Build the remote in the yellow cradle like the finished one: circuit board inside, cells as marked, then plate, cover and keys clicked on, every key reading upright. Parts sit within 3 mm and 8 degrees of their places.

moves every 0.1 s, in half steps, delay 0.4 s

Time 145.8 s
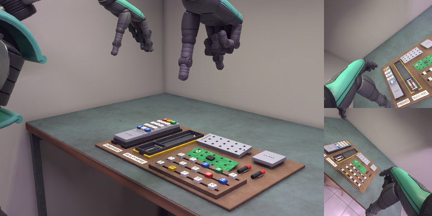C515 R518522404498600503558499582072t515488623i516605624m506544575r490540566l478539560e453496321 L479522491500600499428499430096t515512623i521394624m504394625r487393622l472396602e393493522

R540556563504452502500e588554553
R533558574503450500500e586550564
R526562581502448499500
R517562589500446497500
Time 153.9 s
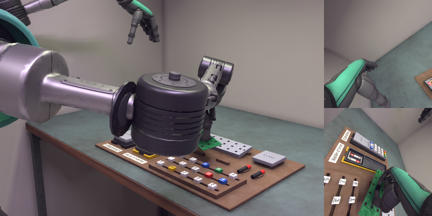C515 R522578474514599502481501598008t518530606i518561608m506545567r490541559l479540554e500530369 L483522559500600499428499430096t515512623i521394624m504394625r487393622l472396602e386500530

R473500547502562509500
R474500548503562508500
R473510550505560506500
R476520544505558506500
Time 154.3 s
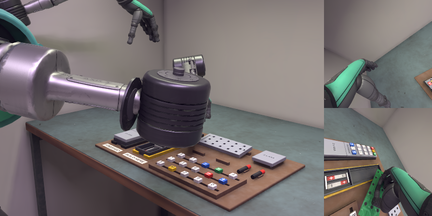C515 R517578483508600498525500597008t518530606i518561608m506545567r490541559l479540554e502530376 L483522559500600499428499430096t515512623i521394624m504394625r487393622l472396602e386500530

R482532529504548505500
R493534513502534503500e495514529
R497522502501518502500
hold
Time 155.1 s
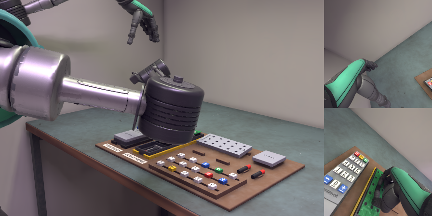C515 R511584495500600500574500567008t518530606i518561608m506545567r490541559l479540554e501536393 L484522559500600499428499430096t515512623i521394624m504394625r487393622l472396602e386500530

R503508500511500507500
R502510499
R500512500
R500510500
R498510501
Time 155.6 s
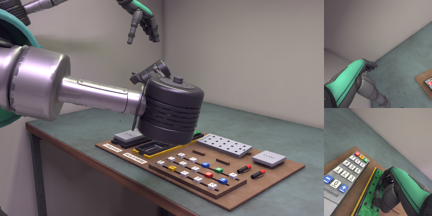C515 R511585495498600503574500567008t518530606i518561608m506545567r490541559l479540554e501537391 L483522559500600499428499430096t515512623i521394624m504394625r487393622l472396602e386500530

R500508500
R500506500
R499504498
R500500500
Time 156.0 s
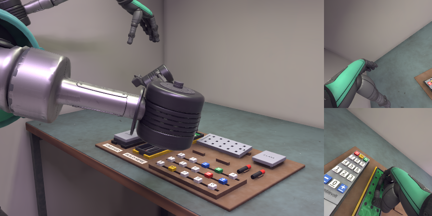C515 R511588495497600505574499567008t518530606i518561608m506545567r490541559l479540554e501538391 L483522559500600499428499430096t515512623i521394624m504394625r487393622l472396602e386500530

R500498500
hold
hold
hold
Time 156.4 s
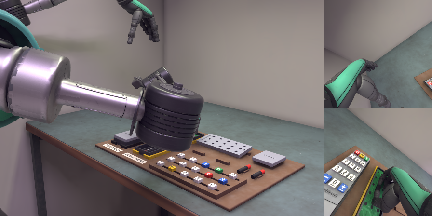C515 R511588496497600505574499567008t518530606i518561608m506545567r490541559l479540554e501538391 L483522559500600499428499430096t515512623i521394624m504394625r487393622l472396602e386500530

hold
R499498498t499501500i501497499r500501500
R499496498i500499500r500501500
Rt500499500i500501500r500499500
R500494500t500498500r500499500
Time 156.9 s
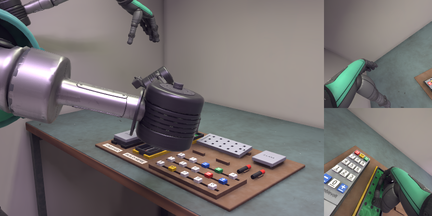C515 R511588496497600505574499567008t518530606i518561608m506545567r490541559l479540554e501538391 L483522559500600499428499430096t515512623i521394624m504394625r487393622l472396602e386500530

R500484500t500497500i499503500
R502472499t500495500i499506500m500500502r500500501l500500501
R505462491t499491501i498511500m500499504r500500502l500499502
R514460479t498486503i498515500m500499505l500499504
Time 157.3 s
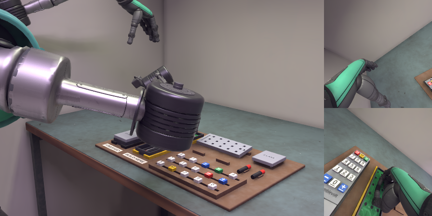C515 R511588495497600505574499567008t517530606i518561608m506545567r491541559l479540554e501538391 L483522559500600499428499430096t515512623i521394624m504394625r487393622l472396602e386500530

R532470454499500498500t499490501m500499505r500500502l501499504
R552484431t499495500r500500502
R562496418499500498500m500500502
R564498414498500497500m500500501r499500502l500500501e494478421
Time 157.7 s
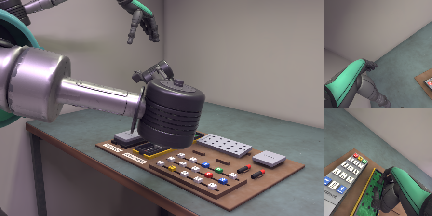C515 R512582494497600505574499567020t517522607i517570608m506544569r491541561l478540555e502536389 L483522559500600499428499430096t515512623i521394624m504394625r487393622l472396602e386500530

R563498415r499500502e490474423
R563498415498500497500m500500501
R564500414r500500502
R564500414498500497500
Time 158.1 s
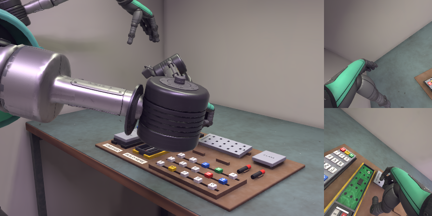C515 R522579480498600504574499567031t515515608i516579608m506543573r491541563l479539559e501532374 L483522559500600499428499430096t515512623i521394624m504394625r487393622l472396602e386500530

R563502415
R558508421498500497500
R544522442
R524534469
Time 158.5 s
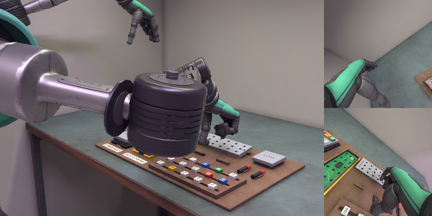C515 R535579462500600503574498567031t515515608i516579608m506543574r490540565l479539559e497528359 L483522559500600499428499430096t515512623i521394624m504394625r487393622l472396602e386500530

R510526487
hold
hold
hold
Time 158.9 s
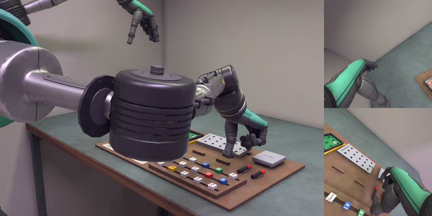C515 R546582448502600501574498567031t515515608i516579608m506543574r490540566l479539559e494526352 L483522559500600499428499430096t515512623i521394624m504394625r487393622l472396602e386500530

hold
hold
R498498501
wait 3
R498510501
R498520501
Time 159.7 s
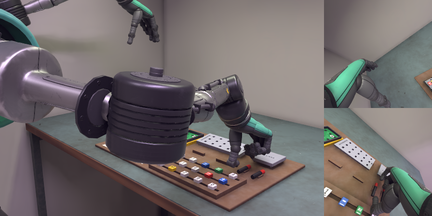C515 R546584447502600501574498567031t515515608i516579608m506543574r490540566l479539559e494526352 L483522559500600499428499430096t515512623i521394624m504394625r487393622l472396602e386500530

R498522501
R500518500
hold
hold
hold
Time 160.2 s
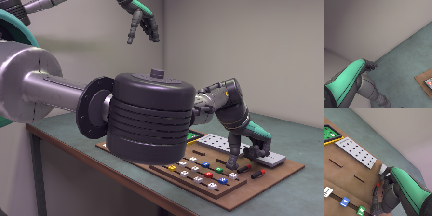C515 R546587447502600501574498567031t515515608i516579608m506543574r490540566l479539559e494527352 L483522559500600499428499430096t515512623i521394624m504394625r487393622l472396602e386500530

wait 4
Rt501505499i501495500
hold
Ri501496499
Rt501504499i501495499
Ri501495500
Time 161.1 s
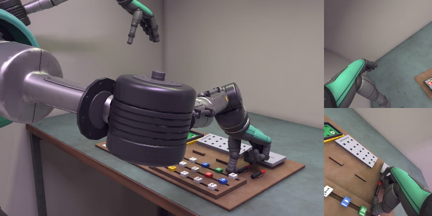C515 R546589447502600501574498567030t515515608i516578608m506543574r490540566l479539559e494528352 L483522559500600499428499430096t515512623i521394624m504394625r487393622l472396602e386500530

Rt500503500i500495500
Rt500500499i500498499
Rt500503499i500497498m500500497r500500497l500500498
R499490498l501500497
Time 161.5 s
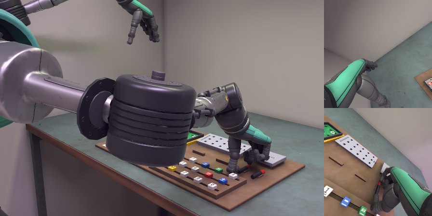C515 R546589447502600501574498567023t517520607i517573608m506543574r490540566l479539559e494528352 L483522559500600499428499430096t515512623i521394624m504394625r487393622l472396602e386500530

R499468498t500504499i501496499m500500497r500500497
R494452502m500500497r500500497l501501497
R486450508m500500497r500500497
R462464520m500500497l500500498
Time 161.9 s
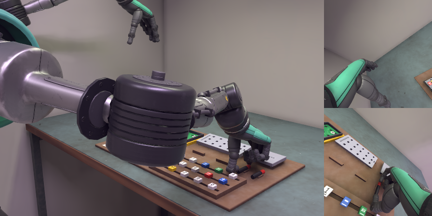C515 R546588447502600501574498567023t517520607i517573608m506543572r490540564l479539558e494527352 L483522559500600499428499430096t515512623i521394624m504394625r487393622l472396602e386500530

R433480535i500495498m500500497r500501497l500500498
R410492548e509502518
R403498551m500500497l500501498
R403498551
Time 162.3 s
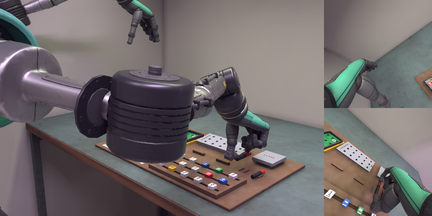C515 R543579449502600501574498567023t517520607i517573608m506543569r490540561l479540555e494526352 L483522559500600499428499430096t515512623i521394624m504394625r487393622l472396602e386500530

R402502550m500501498r500501499l500501499
R404500550
R404500550
R403502551e516520566
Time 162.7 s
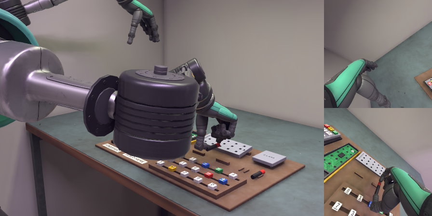C515 R524578459502600501574498567023t517520607i516573608m506543565r490541558l478540553e496527357 L483522559500600499428499430096t515512623i521394624m504394625r487393622l472396602e386500530

R404506550e514520573
R423514541
R453530524
R479534509
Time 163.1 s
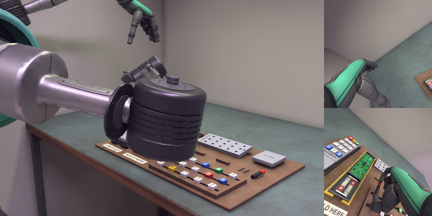C515 R504579470502600501574498567024t517520607i516573608m506544564r490542558l478541552e500532368 L483522559500600499428499430096t515512623i521394624m504394625r487393622l472396602e386500530

R494520502
hold
hold
hold
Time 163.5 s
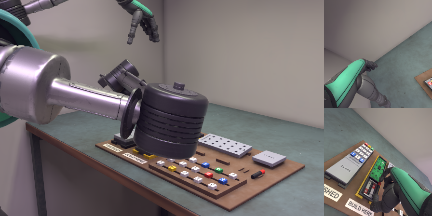C515 R493584476502600501574498567024t517520607i516573608m506544564r490542558l478541552e501536377 L483522559500600499428499430096t515512623i521394624m504394625r487393622l472396602e386500530

R500500500500496500500
R500504500500494500500
R500508500500494500500t498503499
R500510500
R500510500
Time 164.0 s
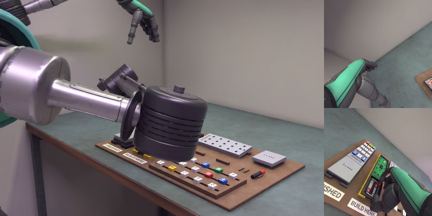C515 R493584476502600501573498568024t517520607i516573608m506544564r490542558l478541552e501537377 L483522559500600499428499430096t515512623i521394624m504394625r487393622l472396602e386500530

R500510500
R500508500
R500498500
R500498500
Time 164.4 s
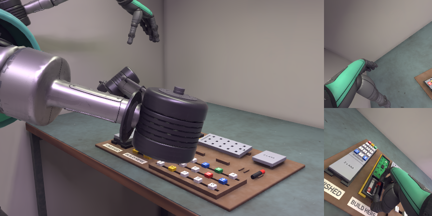C515 R493586476502600501572498570024t516520607i516573608m506544564r490542558l478541552e500537376 L483522559500600499428499430096t515512623i521394624m504394625r487393622l472396602e386500530

hold
hold
hold
hold
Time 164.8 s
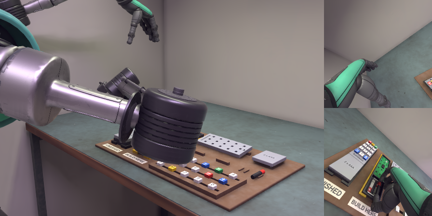C515 R493586476502600501572498570024t515520607i516573608m506544564r490542558l478541552e500537376 L483522559500600499428499430096t515512623i521394624m504394625r487393622l472396602e386500530

Rt501502499i501497499
R500498500t500501500i500499500
R500496500t500499500i500501500
R500492500t499498500i499502500
R499486498t499497500i499503500
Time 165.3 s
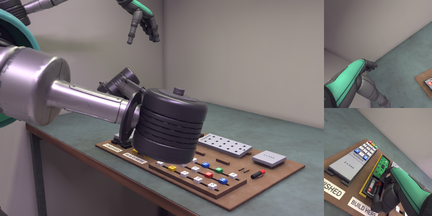C515 R493586476502600501572498570024t515520607i516573608m506544564r490542558l478541552e500537376 L483522559500600499428499430096t515512623i521394624m504394625r487393622l472396602e386500530

R500480497t500495501i499505501m500499504r500499503l500500502
R508472494t500497501m500500506r500499504l500500503
R523466487t501498501i500503500m500499507l500499503
R550474470m500500506l500500503
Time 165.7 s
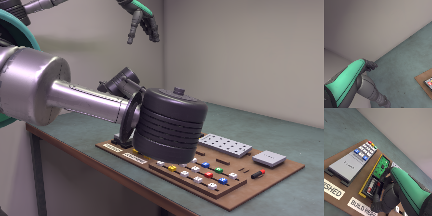C515 R493585476502600501572498570026t515519607i516574608m506544564r490542558l478541552e500537376 L483522559500600499428499430096t515512623i521394624m504394625r487393622l472396602e386500530

R575488456r500500502
R587496446500502500500l500500502
R589498445m500500501r500500502
R590498446500502500500r500500502
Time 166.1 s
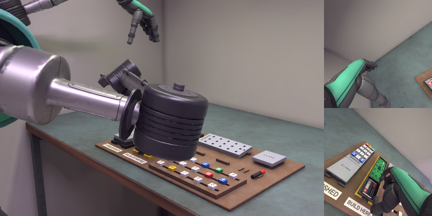C515 R496580475502600501571498570031t515515608i516579608m506543571r490541561l478540555e500534372 L483522559500600499428499430096t515512623i521394624m504394625r487393622l472396602e386500530

R590498446500502500500l501500501
R590500446500502500500r500500502
R590500446500502500500l500499501
R590498446r500499501l500499501
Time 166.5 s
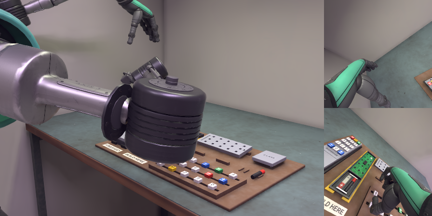C515 R513579464502600501572498569031t516515608i516579608m506543574r490541563l478540558e497529359 L483522559500600499428499430096t515512623i521394624m504394625r487393622l472396602e386500530

R590498446502502499500
R587502446502504499500
R581508451
R558522464
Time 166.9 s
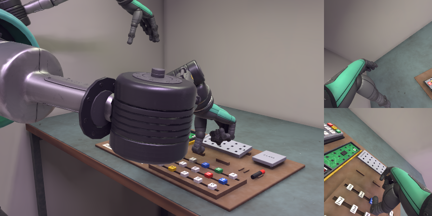C515 R532579452501600501573498568031t516515608i516579608m506543574r490541565l478540559e494526351 L483522559500600499428499430096t515512623i521394624m504394625r487393622l472396602e386500530

R534534481
R512526493
R503510498
hold
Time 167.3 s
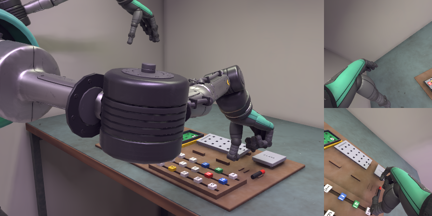C515 R550580442502600502574498567031t516515608i516579608m506543574r490540566l478539559e492525349 L483522559500600499428499430096t515512623i521394624m504394625r487393622l472396602e386500530

hold
R498508501
R498518501e502496503
R498522501
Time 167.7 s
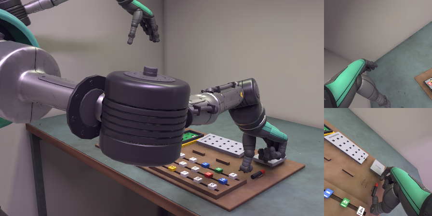C515 R552584440502600502574498567031t516515608i516579608m506543574r490540566l478539559e493526349 L483522559500600499428499430096t515512623i521394624m504394625r487393622l472396602e386500530

R500516500
hold
hold
R500500500
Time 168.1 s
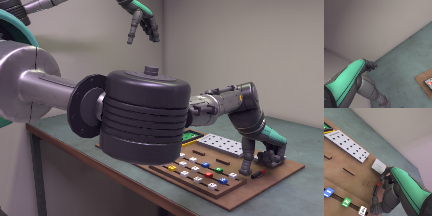C515 R552587440502600502574497567031t516515608i516579608m506543574r490540566l478539559e493525349 L483522559500600499428499430096t515512623i521394624m504394625r487393622l472396602e386500530

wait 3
Rt500505498i500495499
hold
hold
Rt501504500i501495500
Ri501495500
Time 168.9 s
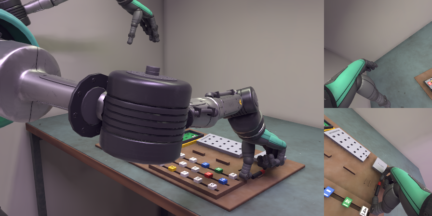C515 R552589440502600501574498567030t516516608i516578608m506543574r490540566l478539559e493526350 L483522559500600499428499430096t515512623i521394624m504394625r487393622l472396602e386500530

Rt501503500
Rt500500499i500498499
Rt500503499i500497499m500500497r500500497l501500498
R499488498
R499466498t500504499i501496499m500500497r500500497l501500497
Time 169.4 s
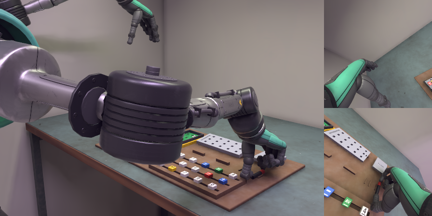C515 R552589440502600502574497567023t516520607i517573608m506543574r490540566l478539559e493526350 L483522559500600499428499430096t515512623i521394624m504394625r487393622l472396602e386500530

R497452502500494500500t500505499i501495499m500500497r500500497
R491454507500480500500m500500497r500500497l500500498
R476466514500464500500m500500497r500500497l500500498
R460480524500450500500
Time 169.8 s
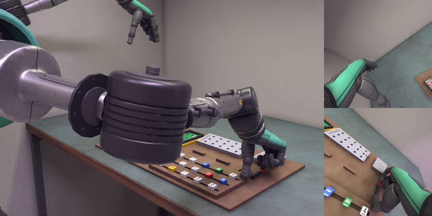C515 R552587440502600502574497567023t517520607i517573608m506543571r490540563l479539557e493525349 L484522559500600499428499430096t515512623i521394624m504394625r487393622l472396602e386500530

R448490531500442500500m500500497r500501498l500501498
R446496532500438500500
R451498531500436500500
R454500529500436500500m500501498r499501499l500501499
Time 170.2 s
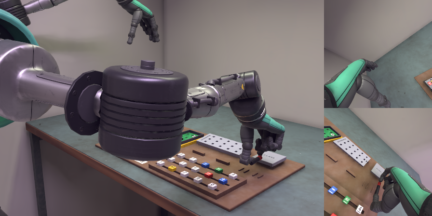C515 R549579442502600502561497579023t516520607i517573608m506544568r491540560l479540555e492524348 L483522559500600499428499430096t515512623i521394624m504394625r487393622l472396602e386500530

R455500528500438500500
R457500526500438500500
R459498525500438500500
R459500525500436500500e518512545
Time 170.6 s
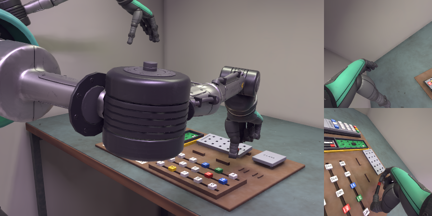C515 R538578449501600502521498598023t516520607i517573608m506544565r491541559l479540553e494526352 L483522559500600499428499430096t515512623i521394624m504394625r487393622l472396602e386500530

R460500524500438500500
R461500525500438500500
R460500524500438500500
R460500524500438500500
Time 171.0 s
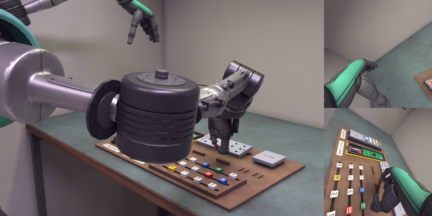C515 R529578454500600502477498597024t516520607i517573608m506545564r490541558l478541553e497529359 L483522559500600499428499430096t515512623i521394624m504394625r487393622l472396602e386500530

R460498524500438500500
R461498525500438500500
R461500525498438501500e507502571
R460500524498438501500
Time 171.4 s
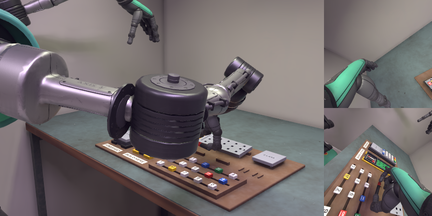C515 R521579460499600502437498578024t516520607i517573608m506545564r490541558l478541553e501532371 L483522559500600499428499430096t515512623i521394624m504394625r487393622l472396602e386500530

R459498525500438500500
R457500526499438498500
R457500526499438498500
R455500528500438500500
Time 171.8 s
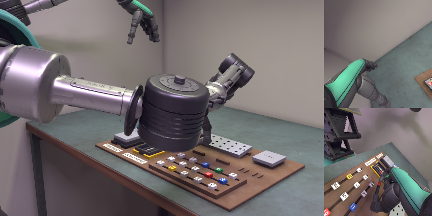C515 R513579465498600501410498543024t516520607i517573608m506545564r490541558l478541553e502533385 L483522559500600499428499430096t515512623i521394624m504394625r487393622l472396602e386501530

R454500529500438500500e486494570
R452500530500438500500e486482570
R449502533500438500500e485468568
R446510532500438500500e482462568
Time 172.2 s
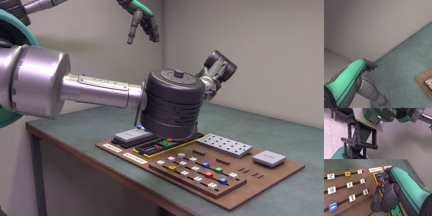C515 R505578470498600500400498499024t516520607i517573608m506545564r490541558l478541553e501534400 L483522559500600499428499430096t515512623i521394624m504394625r487393622l472396602e386500530

R454518526500446500500e480464559
R472530517500458500500e482478545
R488528507500472500500e488490527
R497516500
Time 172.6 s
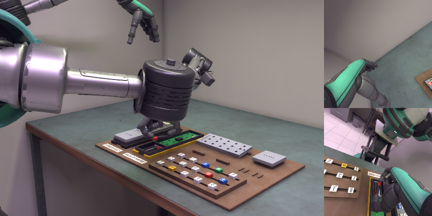C515 R494579477498600499411498455024t516520607i517573608m506545564r490541558l478541553e498528414 L483522559500600499428499430096t515512623i521394624m504394625r487393622l472396602e386501530

hold
R502498499500500500500
hold
hold
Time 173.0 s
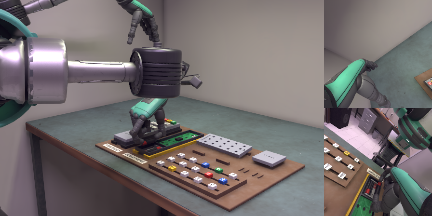C515 R489584480498600498426498433024t516520607i517573608m506545564r490541558l478541553e495525420 L483522559500600499428499430096t515512623i521394624m504394625r487393622l472396602e386501530

R500502500
R503504498
R505506496500502500500
R502508496
